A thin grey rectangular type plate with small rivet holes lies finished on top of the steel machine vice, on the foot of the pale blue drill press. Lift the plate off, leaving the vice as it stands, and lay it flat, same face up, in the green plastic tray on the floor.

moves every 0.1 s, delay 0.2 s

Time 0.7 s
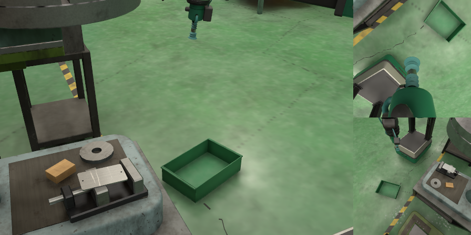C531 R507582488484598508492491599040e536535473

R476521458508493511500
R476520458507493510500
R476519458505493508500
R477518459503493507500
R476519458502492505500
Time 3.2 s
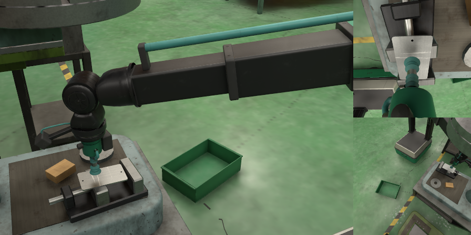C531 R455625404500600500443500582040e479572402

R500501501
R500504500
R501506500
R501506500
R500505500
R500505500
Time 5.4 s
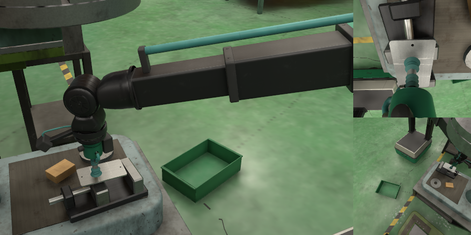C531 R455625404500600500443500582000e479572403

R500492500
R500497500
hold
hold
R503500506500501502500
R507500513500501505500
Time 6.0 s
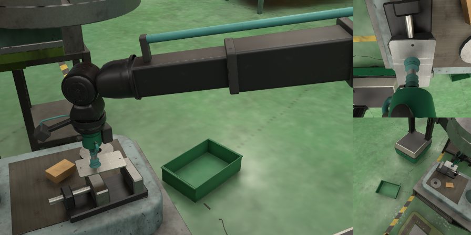C531 R455621404500600500443500582000e480568403

R514501524501502509500
R520502534502503512500
R523504542502504513500
R524506545502504514500
R524508547503505513500
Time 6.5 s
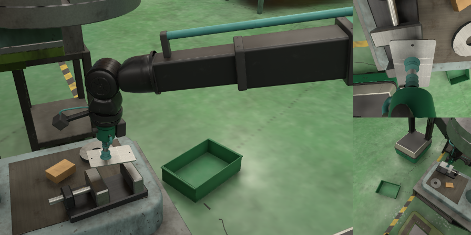C531 R462621416485599502446490584000e496570414

R523510547503506510500
R522512548503506509500
R523514548503506508500
R522515547503507506500
R522516547503507505500
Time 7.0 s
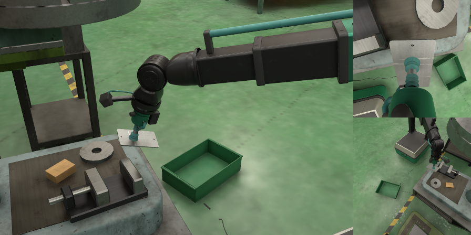C531 R474627442466593509459476588000e516577433

R521517546502507503500
R520517546502508502500
R520519547501508501500
R520520547500508500500
R519521546500508500500
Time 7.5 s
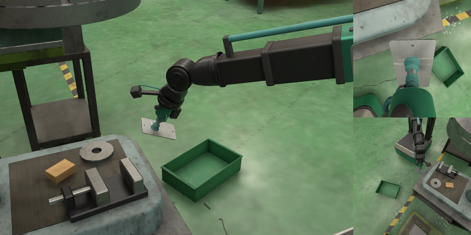C531 R486636468461590518473470592000e527586452

R519522546501508500500
R519522544501508500500
R519524545500508500500
R518524544500508500500
R518525543500508500500
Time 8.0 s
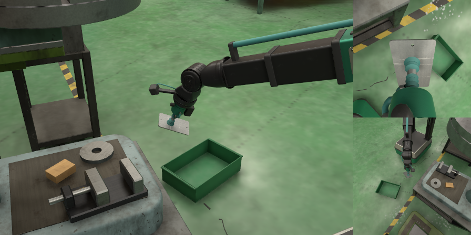C531 R497648493464590523487470595000e534597471

R518526544500508500500
R517526543500508501500
R517528542500508501500
R517530542500508500500
R516530541500507500500
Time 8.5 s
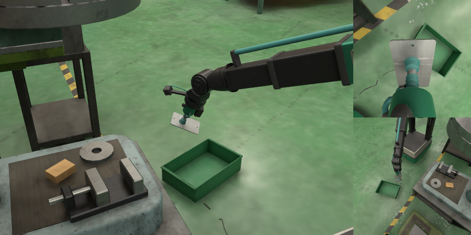C531 R507664519466590528503471596000e540611491

R516532539500507500500
R515533539498507498500
R515535538495507496500
R515538537492507493500
R513538534490506492500
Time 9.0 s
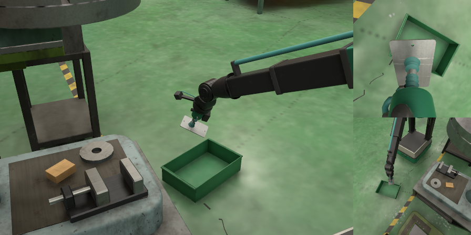C531 R515680539472591530514473595000e544626511

R512541533488506491500
R512544531487505490500
R511546526488505490500
R509548522489504491500
R507549517491503492500
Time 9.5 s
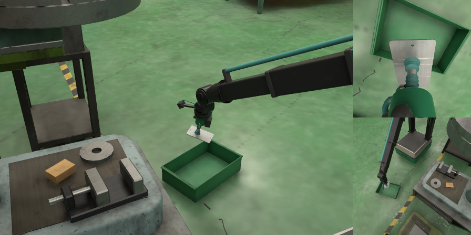C531 R522705558491599511523492597000e540645536

R505548513493503494500
R503541507
R501533504
R501523501500500500500
R500513500
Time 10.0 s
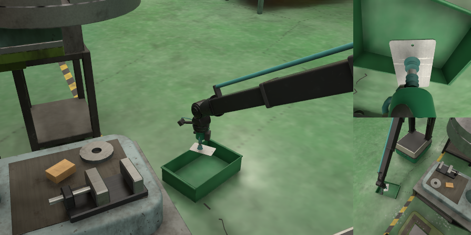C531 R525727564500600500526500597000e538667547

R500505500
hold
hold
hold
R500502500
R500508500e500508501
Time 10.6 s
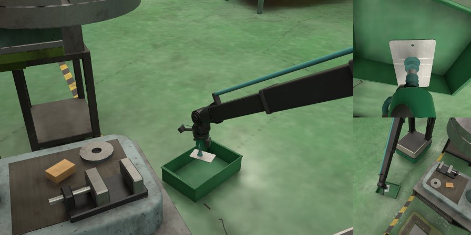C531 R525733564500600500526500597000e538671547

R500516500e500516501
R500522500e500522501
R499525500e499525501
R500529500e499529501
R500528500e500528501
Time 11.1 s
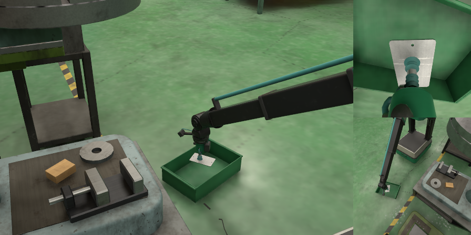C531 R525741564500600500526500597000e537680547

R500523500e500524501
R500519500e500520501
R500513500e501514500
hold
hold
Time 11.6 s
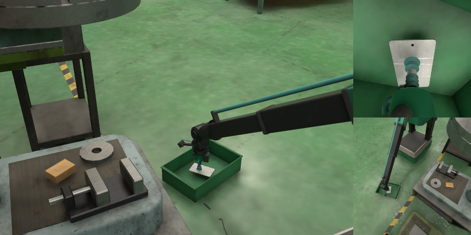C531 R525754564500600500526500597000e537692547

hold
hold
hold
hold
R500503500
R500505500
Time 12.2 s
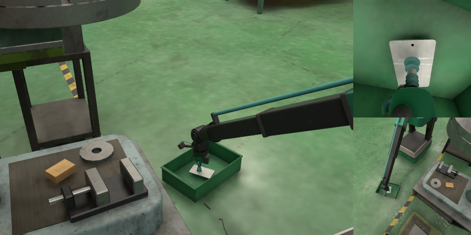C531 R525754564500600500526500597000e537692547

R500506500
R500506500
R500506500
R500505500
R500505500
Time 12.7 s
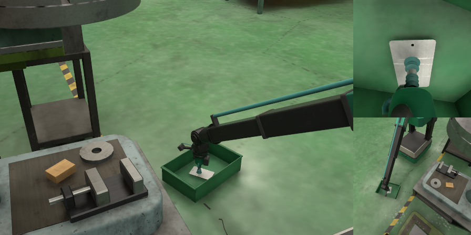C531 R525758564500600500526500597000e537695547

R500506500
R500506500
R500500500
hold
hold
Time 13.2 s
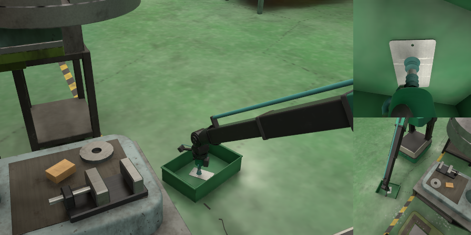C531 R525758564500600500526500597000e537696548

hold
hold
hold
R500500500500500500530
hold
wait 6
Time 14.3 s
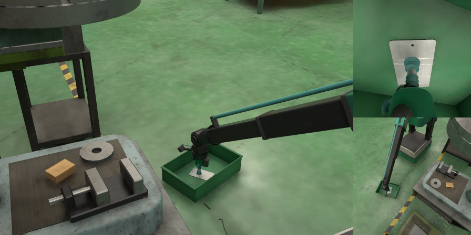C531 R525758564500600500526500597040e537696548

hold
hold
R500497500
R500492500
R500483500501500501500
R500472499503500503500
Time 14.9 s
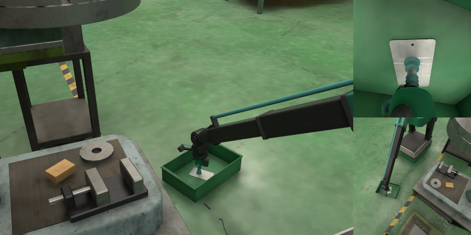C531 R525757564500600500526500597040e537695548

R501464499507500505500
R501461500510500508500
R501463499512500509500
R501466498513500510500
R502465497514500510500
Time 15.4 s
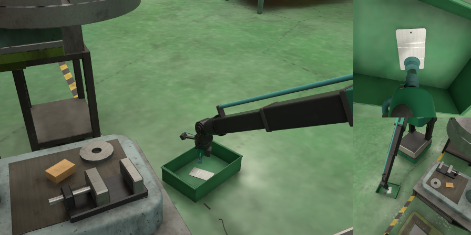C531 R525739564489598514527489596040e543678540

R504464496513500510500
R505465494511500508500
R506470492508500505500
R505477492504500503500
R504485494
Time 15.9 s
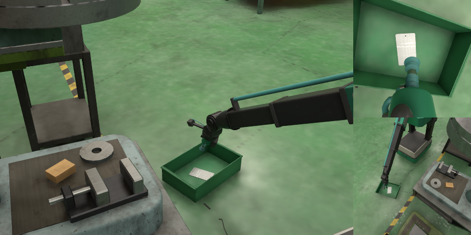C531 R527720561474590535530473592040e553664527

R503493497
hold
R500499499
hold
R500500500
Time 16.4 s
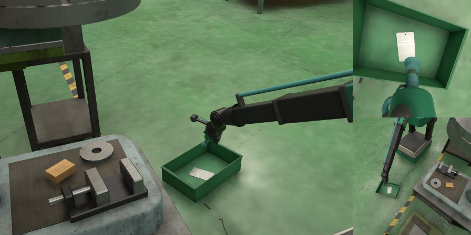C531 R529716559473590536530473591040e554660525

hold
hold
hold
hold
hold
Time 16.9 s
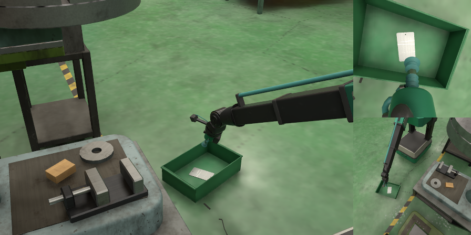C531 R529716559473590536530473591040e554660525

hold
hold
hold
hold
hold
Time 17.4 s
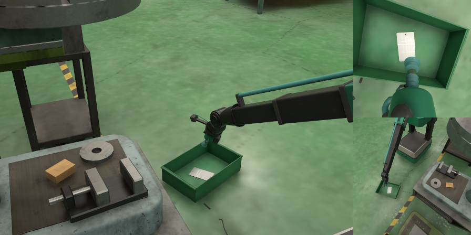C531 R529716559473590536530473591040e554660525

done
